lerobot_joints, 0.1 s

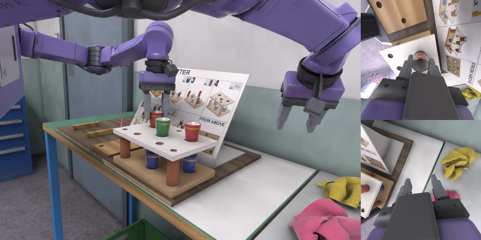R joints 105 43 64 59 -28 -68 -31, 696 -288 186, 34 45 -83, 80 -60 0, 52. L joints 77 17 106 94 32 129 -69, 470 -4 148, 0 0 -100, 99 -11 0, 41. Torso joints 749. Base. Camera 246 -637 307, 42 87 -25, 91 -42 6
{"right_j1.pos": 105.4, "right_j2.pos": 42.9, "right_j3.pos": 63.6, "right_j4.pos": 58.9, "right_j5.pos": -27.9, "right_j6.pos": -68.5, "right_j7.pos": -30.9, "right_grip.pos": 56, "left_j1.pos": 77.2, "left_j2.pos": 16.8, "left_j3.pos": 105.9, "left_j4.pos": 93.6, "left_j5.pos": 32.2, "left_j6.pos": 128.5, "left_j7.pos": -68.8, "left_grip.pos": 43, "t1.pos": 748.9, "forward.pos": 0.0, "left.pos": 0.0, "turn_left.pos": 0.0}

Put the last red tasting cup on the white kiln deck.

{"right_j1.pos": 105.4, "right_j2.pos": 42.9, "right_j3.pos": 63.6, "right_j4.pos": 58.9, "right_j5.pos": -27.9, "right_j6.pos": -68.5, "right_j7.pos": -30.9, "right_grip.pos": 56, "left_j1.pos": 77.2, "left_j2.pos": 16.8, "left_j3.pos": 105.9, "left_j4.pos": 93.6, "left_j5.pos": 32.2, "left_j6.pos": 128.5, "left_j7.pos": -68.9, "left_grip.pos": 63, "t1.pos": 748.9, "forward.pos": 0.0, "left.pos": 0.0, "turn_left.pos": 0.0}
